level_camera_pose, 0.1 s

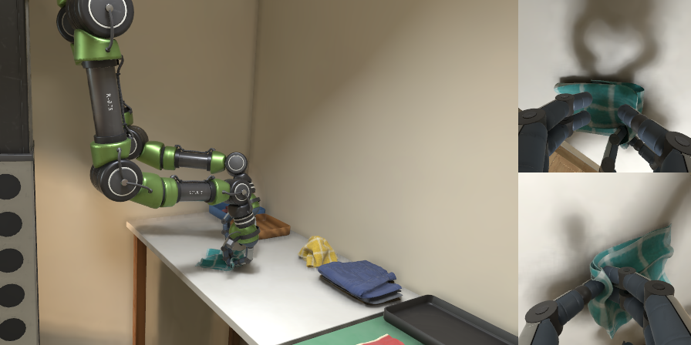R -43 550 1330, -25 91 33, -87 -36 33, 0, tips 0 -8 144, 12 5 146, -12 5 146. L -43 507 1419, -23 97 -9, 91 19 -36, 28, tips 0 23 145, 12 -22 146, -12 -22 146. Base. Camera 1376, 1 20 98, 100 -6 0
R489637582475591533413464533000t500500500i500500500m500500500 L489627605477597491591519464028t500500500i500500500m500500500 B500500500

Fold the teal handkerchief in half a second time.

Rt500521489i500483491m500483490 L484626607490599487593505463028
